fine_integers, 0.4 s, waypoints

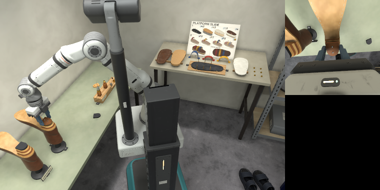R 54 579 248, -1 1 -100, 88 -47 -1, 44. Base. Camera -762 141 1037, 75 -8 -66, -15 -99 -5
5429,57885,24817,-26879,-16092,15,4444,0,0,0

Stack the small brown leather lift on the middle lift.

5486,57854,23742,-26879,-16091,15,6044,2,0,-3
